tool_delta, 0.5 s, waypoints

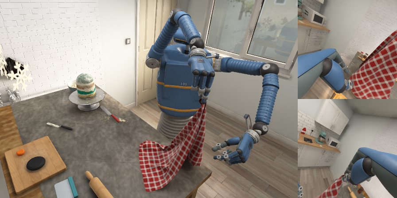R 289 456 807, -2 93 -37, -6 -38 -92, 0, tips 27 62 199, 30 86 201, 11 72 101, -19 69 90. L 444 821 801, -85 50 14, 16 -1 99, 19, tips 27 -43 198, 28 -107 199, 11 -69 120, -18 -65 107. Camera 960, 2 50 86, 100 -5 0

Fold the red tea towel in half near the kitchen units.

R500500500500501499500t502530489i504473489m500500500r500500500 L500500500498500501501t500500500i500500500m500500500r500500500
